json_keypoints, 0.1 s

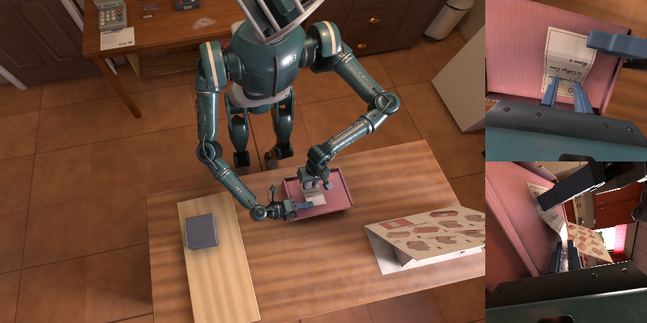R 574 47 962, 3 99 -14, 0 14 99, 8. L 496 74 953, 21 -1 -98, -4 -100 0, 28. Base. Camera 763 -243 1984, -39 7 -92, 22 98 -2
{"right": {"points": [570.0, -71.9, 979.3, 573.7, 44.9, 948.6, 573.6, 48.8, 976.3]}, "left": {"points": [471.1, 75.6, 1069.9, 495.5, 50.0, 952.7, 497.2, 98.4, 952.5]}, "base": [0.0, 0.0, 0.000]}

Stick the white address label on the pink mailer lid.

{"right": {"points": [570.2, -78.3, 978.2, 574.0, 38.0, 944.1, 573.9, 42.9, 978.8]}, "left": {"points": [471.2, 76.4, 1063.9, 494.8, 50.8, 946.5, 496.6, 99.3, 946.3]}, "base": [-0.1, -0.1, 0.000]}
